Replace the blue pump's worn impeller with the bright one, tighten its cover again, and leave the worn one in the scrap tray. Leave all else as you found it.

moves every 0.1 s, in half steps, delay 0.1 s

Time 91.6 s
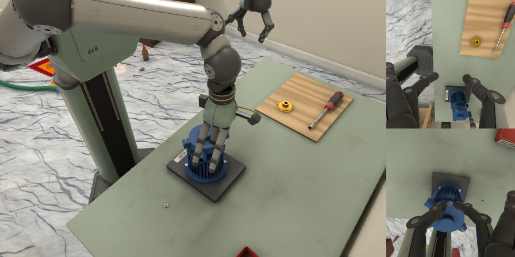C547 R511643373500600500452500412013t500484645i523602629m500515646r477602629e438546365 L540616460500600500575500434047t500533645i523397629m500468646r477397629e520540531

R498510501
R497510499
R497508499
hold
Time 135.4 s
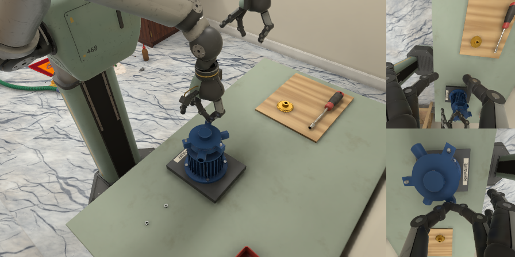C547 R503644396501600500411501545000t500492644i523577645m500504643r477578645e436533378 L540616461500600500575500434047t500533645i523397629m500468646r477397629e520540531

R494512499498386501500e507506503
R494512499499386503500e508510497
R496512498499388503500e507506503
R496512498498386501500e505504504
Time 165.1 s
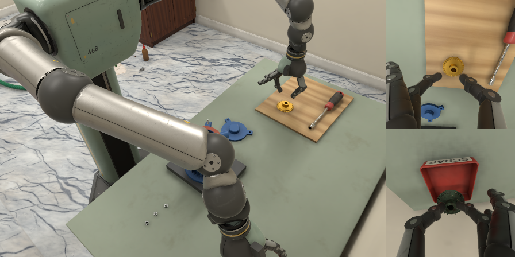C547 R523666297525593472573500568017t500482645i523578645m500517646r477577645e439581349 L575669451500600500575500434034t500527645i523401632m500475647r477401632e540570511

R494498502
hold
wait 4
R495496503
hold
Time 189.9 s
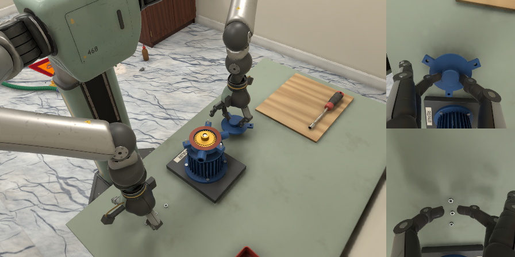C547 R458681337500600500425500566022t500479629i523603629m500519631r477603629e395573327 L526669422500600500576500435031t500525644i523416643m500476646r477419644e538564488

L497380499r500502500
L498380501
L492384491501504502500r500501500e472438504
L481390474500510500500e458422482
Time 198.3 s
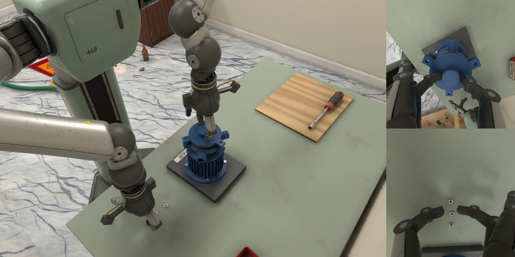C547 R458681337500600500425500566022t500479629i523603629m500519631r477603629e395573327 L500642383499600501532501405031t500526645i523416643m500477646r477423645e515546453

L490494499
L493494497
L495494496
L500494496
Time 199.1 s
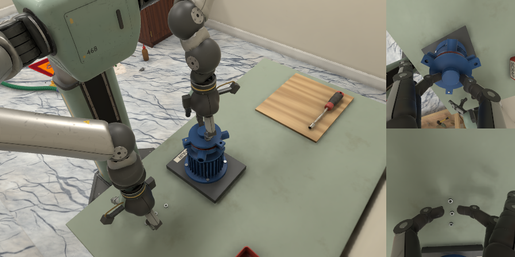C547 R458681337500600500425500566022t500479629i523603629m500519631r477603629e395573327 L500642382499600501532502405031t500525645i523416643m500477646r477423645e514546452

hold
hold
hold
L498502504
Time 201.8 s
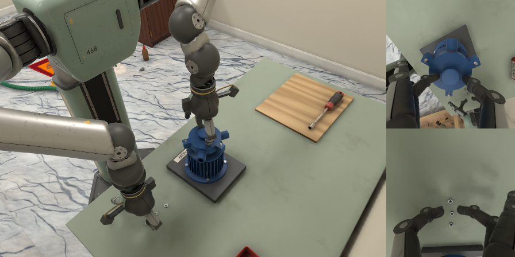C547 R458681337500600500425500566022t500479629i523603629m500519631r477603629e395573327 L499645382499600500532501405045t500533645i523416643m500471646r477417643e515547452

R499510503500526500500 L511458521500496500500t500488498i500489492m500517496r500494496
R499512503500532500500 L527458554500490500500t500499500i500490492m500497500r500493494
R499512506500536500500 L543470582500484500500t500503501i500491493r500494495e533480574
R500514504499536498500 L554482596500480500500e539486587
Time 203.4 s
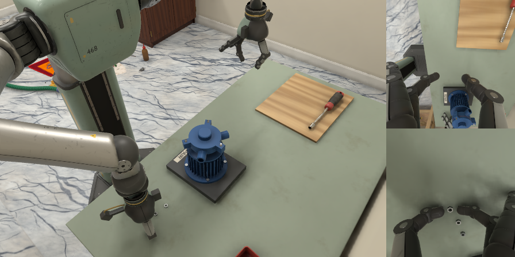C547 R458689337500600500454500589021t500480629i523603629m500518630r477603629e396580326 L542631453499600499574500432043t500531645i523400631m500470646r477397629e528548525

L516496528
Rm500501502 L505498511502498499500
hold
hold
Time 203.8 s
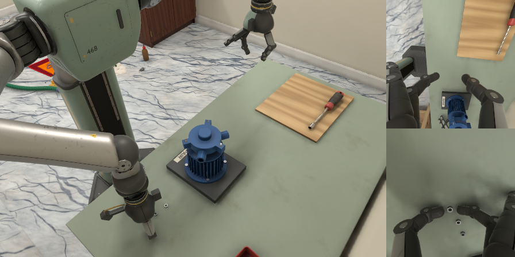C547 R458689337500600500454500589021t500480629i523603629m500518630r477603629e396580326 L544631457500600500575500434043t500531645i523400631m500470646r477397629e527548528

Rm500502502
hold
Rt500499501 L497498499
L498498497
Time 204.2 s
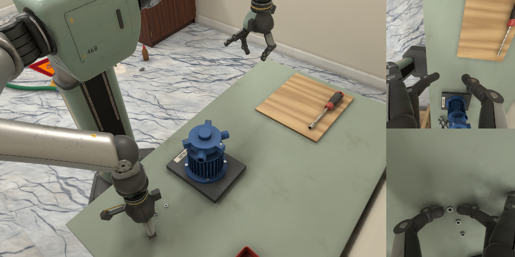C547 R458689338500600500454500589021t500480629i523603629m500518630r477603629e396580326 L544631457500600500575500434043t500531645i523400631m500470646r477397629e527548528

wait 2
Rm500503502
hold
Rt500501501m500500502
Rt500505501m500496501
Rt500505500
R498504501m500495500
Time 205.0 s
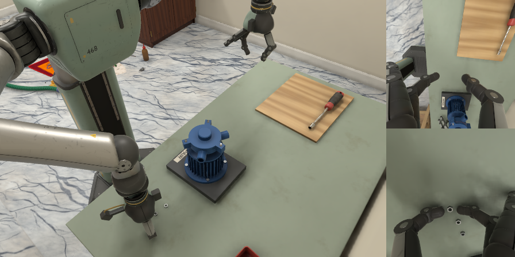C547 R458689338500600500454500589016t500482629i523603629m500516631r477603629e396580326 L544631457500600500575500434043t500531645i523400631m500470646r477397629e527548527

Rt500504500m500495500
Rm500495500
Rt500503500m500496500
Rt500503500m500496500
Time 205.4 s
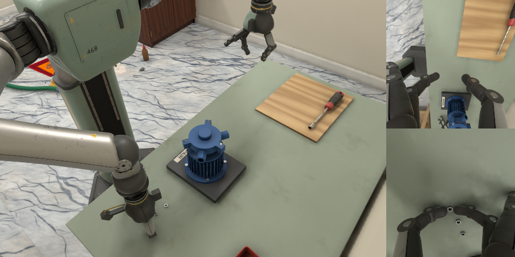C547 R458689337500600500454500589008t500485629i523603629m500511630r477603629e396580326 L544631457500600500575500434043t500531645i523400631m500470646r477397629e527548527

Rt500503500m500496500
Rt500499500m500499500
Rt500501499i500496504m500497498r500496504
Ri500494505m500496498r500494505
Rt500503499i500494505r500494505
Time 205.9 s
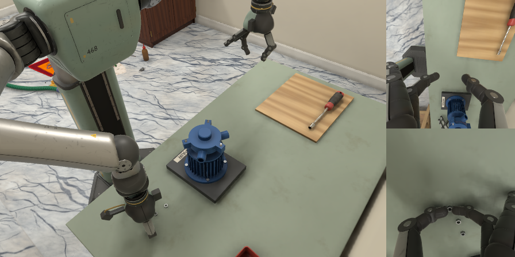C547 R458689338500600500454500589005t500486628i523602630m500509630r477602630e396580326 L544631457500600500575500434043t500531645i523400631m500470646r477397629e527548527

Ri500494505r500494505
Ri500494505r500494505
Ri500494505r500494505
Ri500494505r500494505
Ri500494505m500496498r500494505 Lt500498500i500497498m500501500
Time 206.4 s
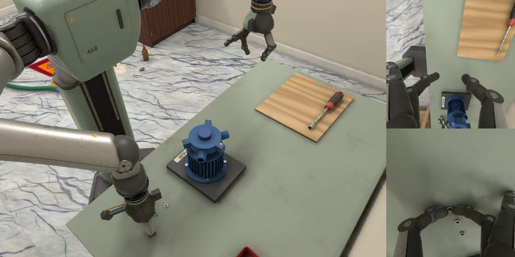C547 R458689338499600501454499589005t500487628i523599632m500509630r477599632e396580326 L544631457500600500575500434043t500531645i523400631m500470646r477397629e527548527

R497496499 Lt500495500m500505500
R497486499i500492506r500492506
R499472498 Lt500495500m500505500
R499454498 Lt500495500m500505500
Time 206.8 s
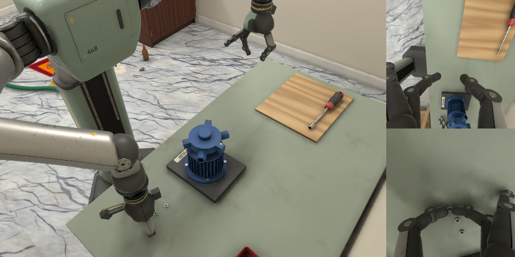C547 R458686337500600501454499589004t500487628i523592638m500509630r477592638e395578326 L544631456500600500575500434034t500527645i523398629m500475646r477397629e527548527

R497430502t500503499i500497502m500496498r500497502 Lt500495500m500504500
R497410502i500497502r500497502e485450507 Lt500495500m500504500
R498392501e483440511 Lt500495500m500504500
R498386501 Lt500495500m500504500
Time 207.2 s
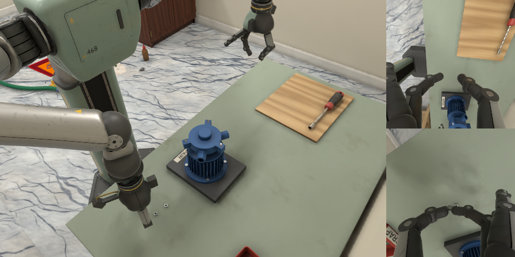C547 R458668337500600500454500589004t500487629i523589640m500509630r477589640e391568327 L544631456500600500575500434024t500522645i523397629m500479646r477397629e527548528

R501384502500502500500e487430520 Lt500495500m500504500
R506388506500506500500e498424527 Lt500495500m500504500
R530402524501520502500e527426535 Lt500495500m500504500
R556426543501536502500e558442539 Lt500495500m500504500
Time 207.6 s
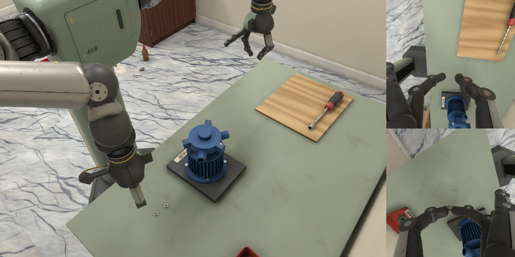C547 R462643341500600500464500593004t500487629i523589640m500509630r477589640e390553333 L544631456500600500575500434013t500515645i523397629m500484646r477397629e527548527

R581458555500550500500e585468536 Lt500495500m500504500
R592486562500558500500e597480540 Lt500495500m500504500
R594500565502562499500e602490544 Lt500495500m500505500
R594500565502562499500e599504543 Lt500495500m500505500
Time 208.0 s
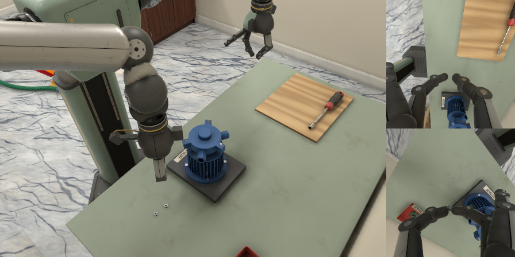C547 R482640354500600500506500600004t500487629i523589640m500509630r477589640e409547342 L544631456500600500575500434003t500510645i523397629m500489646r477397629e527548527

R594498568502564499500e599508550 Lt500495500m500505500
R593500566499562498500e597504561 Lm500505500
R588500562499558498500e588510562 Lt500499500m500503500
R583500558501556497500e580520558 Lt500491496i500502502m500513494r500502502
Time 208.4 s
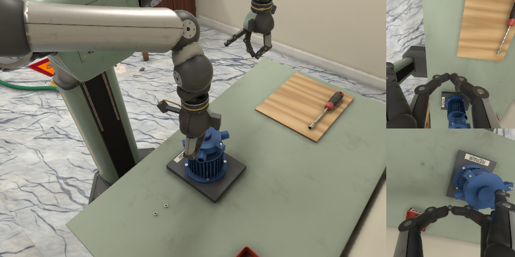C547 R503640368499600500550501587004t500487629i523589640m500509630r477589640e430548354 L544631457500600500575500434000t500508645i523397629m500492647r477397629e527548527

R563506545501544497500e564524547 Lt500487494i500506505m500519490r500506505
R541512531501530497500e543516537 Lt500493497i500506505m500509496r500506505
R519518514501514497500e523510521 Lt500497498i500506505m500504498r500506505
R502518503e510506508 Li500506505r500506505
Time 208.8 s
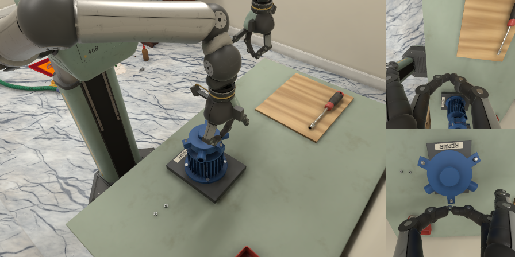C547 R511642373500600500565500576004t500487629i523589640m500509630r477589640e439551362 L544631457500600500575500434000t500506645i523403634m500493647r477403634e527548527

R494512499 Lt500498499i500507505m500504498r500505504
Li500503502r500502501
Li500500499r500499499
R498498501500500500500 Li500501500
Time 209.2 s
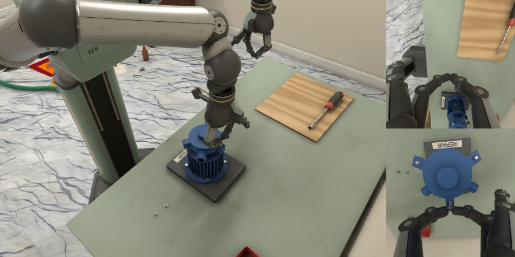C547 R511644373500600500565500576004t500487629i523589640m500509630r477589640e439552362 L544631457500600500575500434000t500507645i523408638m500493646r477407637e527548527

Lr500501501
Lm500504498r500502501
Lr500501501
hold
Lr500501500
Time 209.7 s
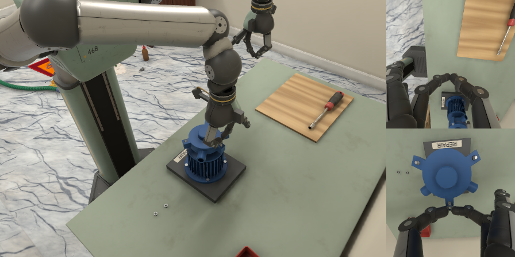C547 R511644373500600500565500576004t500487629i523589640m500509630r477589640e439552362 L544631457500600500575500434000t500507645i523409638m500493646r477406637e527548528

Lr500498498
Lr500498498
Lt500498498r500501501
hold
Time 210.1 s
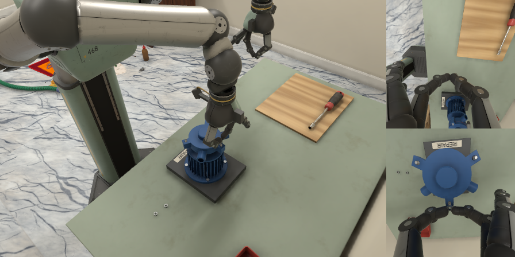C547 R511644373500600500565500576004t500487629i523589640m500509630r477589640e439552362 L544631457500600500575500434000t500507644i523409638m500493646r477407637e527548527

R494498499 Lm500503499
Lt500498499r500501500
Lr500499499
Lr500499499
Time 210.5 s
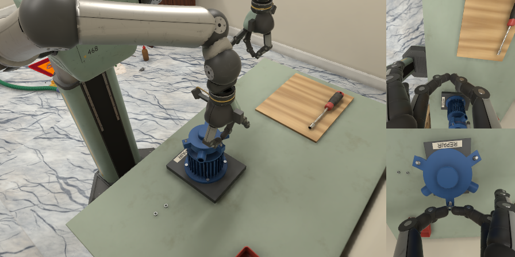C547 R511644373500600500565500576004t500487629i523589640m500509630r477589640e439552362 L544631457500600500575500434000t500507644i523409638m500493646r477408637e527548527

Lr500501500
R497502499 Lr500501501
R499508498
R499510498
R497508499
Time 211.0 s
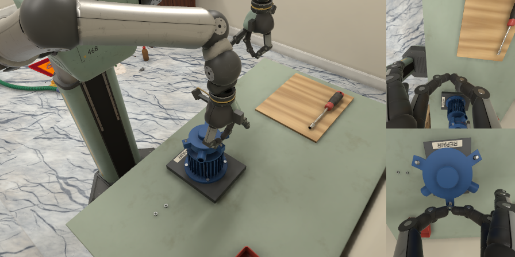C547 R511645373500600500565500576004t500487629i523589640m500509630r477589640e440553362 L544631457500600500575500434000t500507644i523409638m500493646r477409638e527548527

R497508499 Lr500500499
R497506499
R497504499 Lm500504498r500500499
R496504500
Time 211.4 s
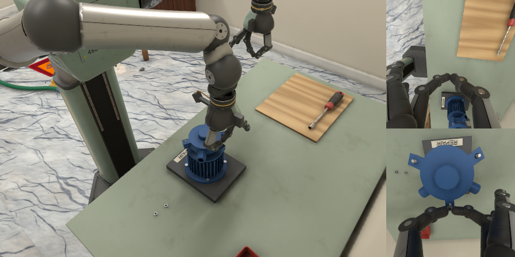C547 R511647373500600500565500576004t500487629i523589640m500509630r477589640e440553362 L544631457500600500575500434000t500507644i523409638m500493646r477409638e527548527

R496504500
R497504499t500503498i500499501m500496499r500499501 Lm500503499r500500501
hold
Ri500500499r500499500
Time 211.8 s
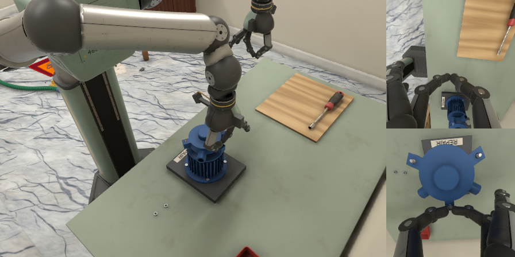C547 R511648373500600500565500576004t500487629i523589640m500509630r477589640e440554361 L544631457500600500575500434000t500507644i523409638m500493646r477409638e527548527

R496502500i500503498r500502498
R496498500i500503498
R496496500
R496494500
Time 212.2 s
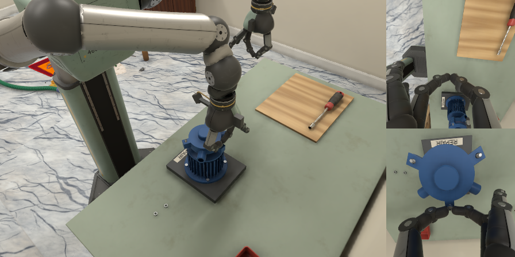C547 R511648373500600500565500576004t500487629i523590640m500509630r477586642e440554361 L544631457500600500575500434000t500507644i523409638m500493646r477409638e527548527

R496492500
Rm500495497
Rt500503498m500494497 Lr500500499
Rt500502500m500496498
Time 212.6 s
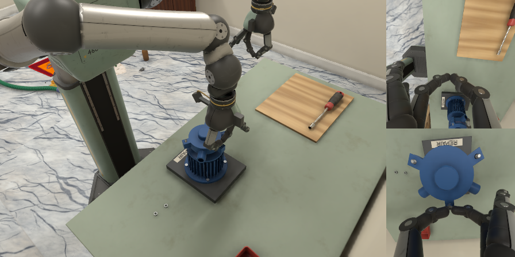C547 R511647373500600500565500576000t500489627i523591639m500506629r477586642e440553361 L544631457500600500575500434000t500507644i523409638m500493646r477409639e527548528

hold
R497496499t500501502i500512490m500499502r500517487 Lr500499500
R497492499t500503502
R497488499t500504501
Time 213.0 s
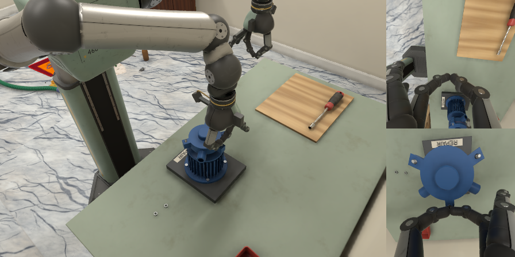C547 R511646373500600500565500576000t500490629i523595635m500505630r477592638e440553362 L544631457500600500575500434000t500507644i523409638m500493646r477409638e527548527

R497486499t500501499i500505496m500498499r500507494
R498488501t500502498i500501499m500495497r500501499
Ri500498502r500498502 Lt500497499
R496496500i500496503r500497503
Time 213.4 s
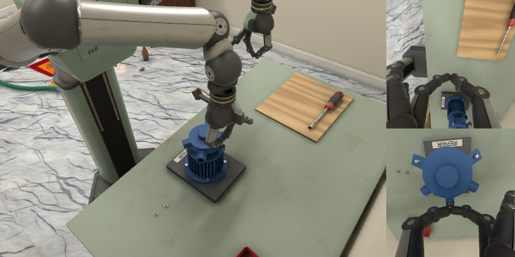C547 R511644373500600500565500576000t500491629i523601631m500505631r477600631e440552362 L544631457500600500575500434000t500507644i523409638m500493646r477409638e527548527

Ri500496503m500496498r500497502
Ri500497503
R487496494500490500500t500500499i500499501m500498498r500501499
R473492484500476500500t500495500i500503498m500505500r500507494
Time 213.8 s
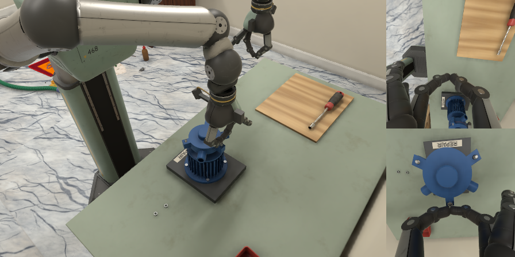C547 R511644373500600500564500576000t500491629i523597634m500505631r477593637e439551361 L544631457500600500575500434000t500507644i523409638m500493646r477409638e527548527

R451492472500458500500t500489501i500505495m500513500r500507494
R429498460500438500500t500489500i500505495m500513500r500505496
R414500448500424500500t500492500 Lt500498499
R408502442500416500500i500503498r500504497e425470460
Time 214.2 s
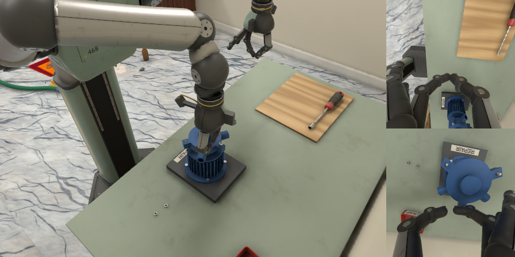C547 R500643366500600500532500595016t500482629i523601631m500516631r477597634e426546353 L544631457500600500575500434000t500507644i523409638m500493646r477409638e527548527

R407502444498414501500m500502500r500504497
R405502445498414501500r500504496e421490458
R405508445499414503500r500503497e419518445
R407518444499416503500r500504497e420536442
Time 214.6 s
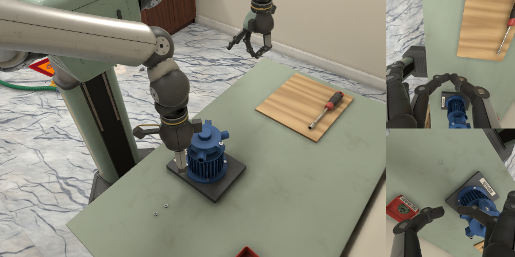C547 R477644352500600500460500592022t500479629i523603629m500519631r477599632e407544343 L544631457500600500575500434000t500507644i523409638m500493646r477409638e527548528

R421542451501428502500r500503498e437544450
R438570463500444500500r500503497e457558456
R460592478498464501500e486568464
R482602490498484501500e512570474
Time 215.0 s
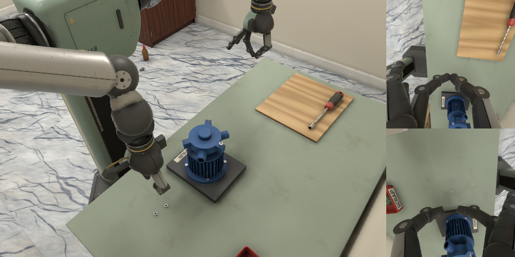C547 R464659344500600500426500567022t500479629i523603629m500519631r477601631e397556333 L544631456500600500575500434000t500507644i523409638m500493646r477409638e527548528

R494598499r500503497e521574477
R499588503e522570483
R498568501
R498548501
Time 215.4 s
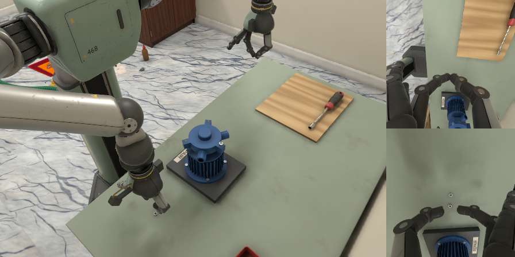C547 R464676344500600500425500566022t500479629i523603629m500519631r477600631e401569329 L544631456500600500575500434000t500507644i523409638m500493646r477409638e527548528

R498526501
R498510501
hold
hold
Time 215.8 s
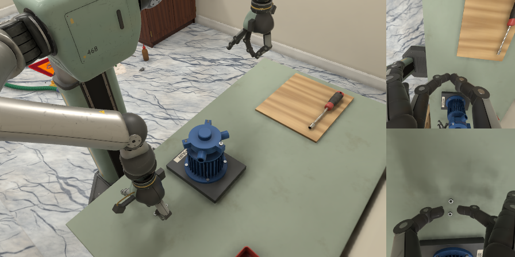C547 R463681344500600500425500566022t500479629i523603629m500519631r477600631e402572329 L544631457500600500575500434000t500507644i523409638m500493646r477409638e527548528

hold
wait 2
R498502501500510500500
R498508501500522500500
R497512502500530500500
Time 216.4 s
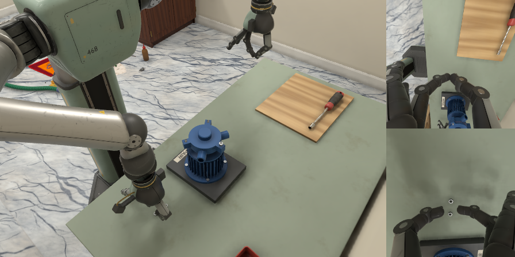C547 R463682344500600500429500570022t500479629i523603629m500519631r477600631e402573329 L544631457500600500575500434000t500507644i523409638m500493646r477409638e527548528

R497512502500534500500
R497514502500536500500
R498516501500534500500
R498518501499520498500
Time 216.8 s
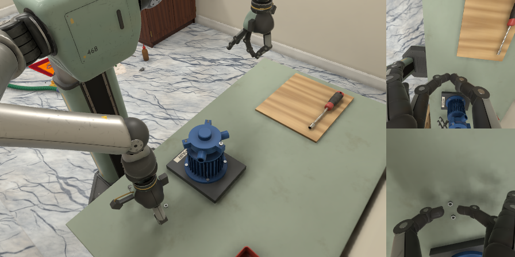C547 R463685344500600500448500586022t500479629i523603629m500519631r477600631e402576328 L544631457500600500575500434000t500507644i523409638m500493646r477409638e527548528

R498520501499508498500
R497518499
R497514499e508504502
R498506501500500500500r500502498
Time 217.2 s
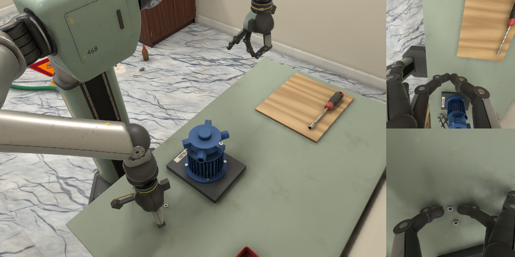C547 R463689344500600500454500589022t500479629i523603629m500519630r477601631e403578328 L544631457500600500575500434000t500507644i523409638m500493646r477409638e527548528

R497504502r500502498
R497504502500500500500
hold
Rr500503497
hold
Rm500501501
Rr500503496
Rt500501500m500499501r500502497
Rt500505501m500496501r500502498
Rt500505500
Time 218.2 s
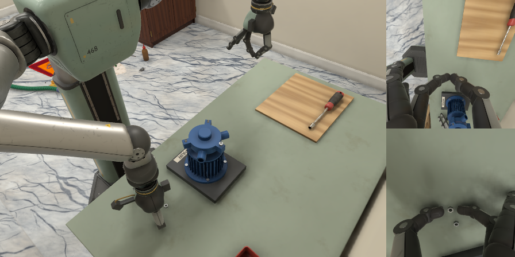C547 R463689344500600500455500589021t500480629i523603629m500519630r477601631e403578328 L544631457500600500575500434000t500507644i523409638m500493646r477409638e527548527

Rm500496500r500502498
Rt500503500m500495500
Rt500503500
Rm500496500
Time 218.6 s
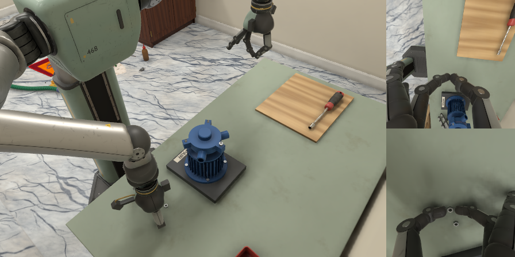C547 R463689344500600500454500589011t500484629i523603629m500513630r477601631e403578328 L544631457500600500575500434000t500507644i523409638m500493646r477409638e527548527

Rt500503501m500496501
Rt500503501m500496501
Rt500504501m500496501
Rt500500499m500498499r500501499
Rt500501498i500496503m500496497r500498501
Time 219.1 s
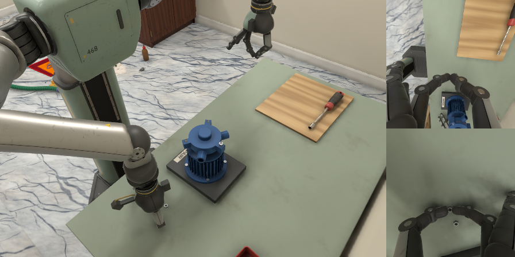C547 R463689344500600500454500589005t500487629i523603629m500510631r477601631e403578328 L544631457500600500575500434000t500507644i523409638m500493646r477409638e527548527

Ri500493506r500495504
Rt500503499m500495498r500494505
Ri500494505r500493506
Ri500494505
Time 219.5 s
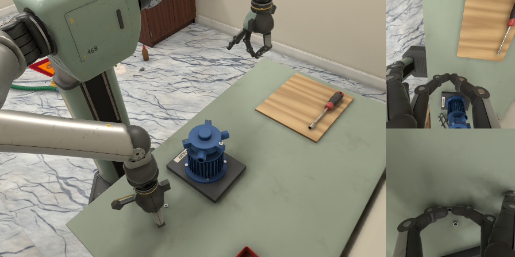C547 R463689345500600501454499589004t500487628i523599632m500509630r477598633e403578328 L544631457500600500575500434000t500507644i523409638m500493646r477409638e527548527

hold
R498504497i500494505r500493505
R498498497i500493506
R499488498
R497472499t500503499r500493505
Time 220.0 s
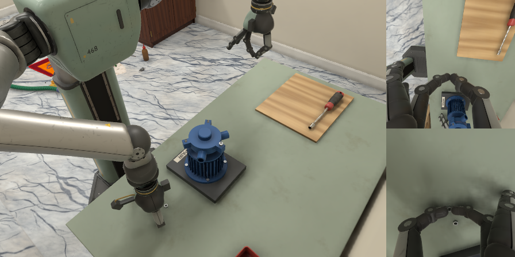C547 R463688344499600501454499589004t500487629i523595636m500509630r477594636e403578328 L544631457500600500575500434000t500507644i523409638m500493646r477409638e527548527

R497456499t500504498i500496503r500493504
R498430501
R497408502i500498501m500495497r500495503
R497392502i500499500r500494503e480440510
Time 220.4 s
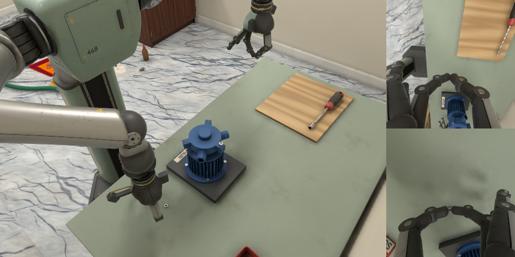C547 R463674344500600500454500589004t500487629i523591639m500509630r477587640e399570329 L544631456500600500575500434000t500507644i523409638m500493646r477409638e527548528

R499384503e481434515
R501384502i500497501e485440517
R504386507500496500500i500495503e491428527
R521404532500484500500i500494504e516428535
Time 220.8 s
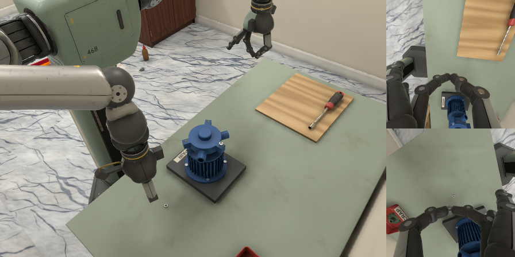C547 R464647345501600499452501588004t500487629i523587641m500509630r477582643e394555333 L544631456500600500575500434000t500507644i523409638m500493646r477409638e527548528

R541428559501472502500e545446537
R558460579501462502500e570468538
R567486590500454500500e584482541
R569500596500452500500i500501499e589488545
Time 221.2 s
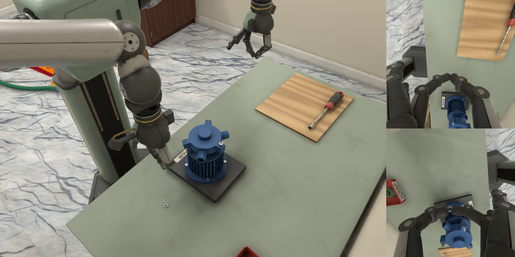C547 R475639360500600500431500572004t500487629i523583643m500509630r477582643e407547341 L544631457500600500575500434000t500507644i523409638m500493646r477409638e527548527

R568500594500454500500
R568498594500454500500
R565498594502454499500i500499500
R563500590502454499500
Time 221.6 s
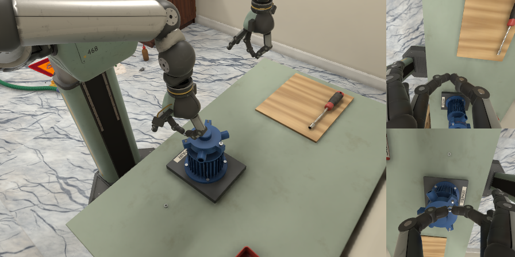C547 R491639381500600500410500544004t500487629i523584642m500509630r477582643e425545353 L544631457500600500575500434000t500507644i523409638m500493646r477409638e527548527

R557500582499458498500
R546506563499466498500
R531512544502478499500e538504540
R513518520502488499500
